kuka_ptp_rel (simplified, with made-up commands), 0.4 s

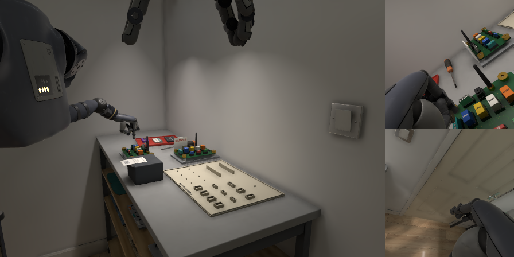R joints 118 73 -77 131 91 -95 58, 400 -270 454, 0 0 -100, 100 0 0, 96, tips 15 -12 123, 21 106 124, 4 106 125, -13 107 122, -28 104 102. L joints -41 25 72 92 81 -56 -44, 179 698 99, 24 10 -97, -89 -37 -25, 0, tips 21 -43 81, 18 -45 123, 6 -44 74, -10 -40 66, -22 -39 60. Torso joints 820. Base. Camera 389 -574 414, 6 97 -21, 100 -6 0

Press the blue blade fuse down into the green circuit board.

R: PTP_REL {A1 -0.01, A2 0.16, A3 0.02, A4 0.03, A5 0.02, A6 0.04, A7 -0.10}
L: PTP_REL {A1 -0.51, A2 -1.03, A3 0.48, A4 0.79, A5 0.38, A6 -0.18, A7 -0.47}
L: SET_index({index_x -0.6, index_y -0.9, index_z 1.0})
